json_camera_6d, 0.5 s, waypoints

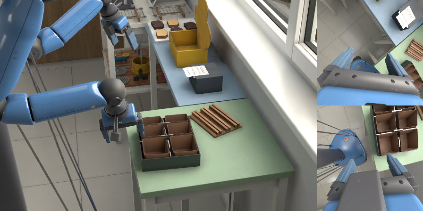R -104 88 1502, 10 56 82, 98 -19 1, 94. L -131 -238 1873, 30 67 68, 76 26 -60, 94. Base. Camera 1816, -3 -84 -54
{"right": {"position": [-0.104, 0.088, 1.502], "rotation": [-0.164, -0.804, 0.572, 0.982, -0.190, 0.014], "gripper": 0.094}, "left": {"position": [-0.131, -0.238, 1.873], "rotation": [0.574, -0.697, 0.431, 0.761, 0.258, -0.595], "gripper": 0.094}, "base": [0.000, 0.000, 0.000]}

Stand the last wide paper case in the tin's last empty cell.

{"done": true}
